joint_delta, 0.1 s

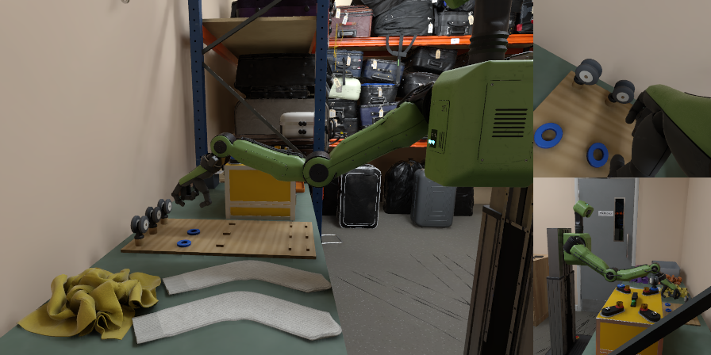R joints 54 6 56 -73 6, 742 -230 94, 0 0 -100, 99 -17 0, 32, tips 16 14 108, 16 79 109, 6 43 74, -10 40 66. Torso joints 674. Base. Camera 447 727 391, 7 -98 -20, -100 -7 0

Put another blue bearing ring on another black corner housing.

R484498470547502499t500500500i500500500m500500500r500500500 B500500500
